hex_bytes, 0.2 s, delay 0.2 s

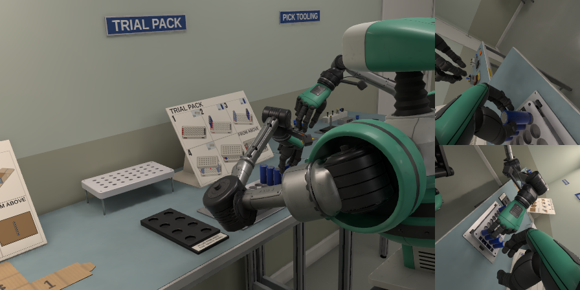R 272 327 1313, -24 94 24, -72 0 -69, 31, tips 15 24 124, 24 70 125, 6 70 126, -10 41 66, -21 39 59. L 187 433 1219, -23 94 24, -72 0 -70, 19, tips 15 -29 124, 24 -63 126, 6 -63 125, -10 -43 56, -22 -41 51. Base. Camera 529, -2 27 96, 100 6 0

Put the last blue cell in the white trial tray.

800800800800800800AD680080080080080080080080080080080080080080080080E8048377DC7BB80EF56800800800800800800800800800800800800800800800800800800
